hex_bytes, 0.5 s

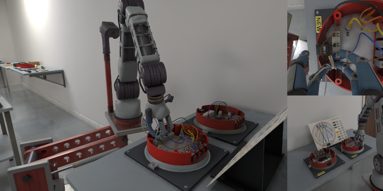R 56 350 681, 10 98 19, 70 7 -72, 76, tips 19 -75 146, 18 17 147, -18 7 146, -18 -7 144. Base. Camera 414, -1 27 96, 100 2 0

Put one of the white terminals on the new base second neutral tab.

7F180D85680E80A80565D800800800800800800800800800800800800800800800
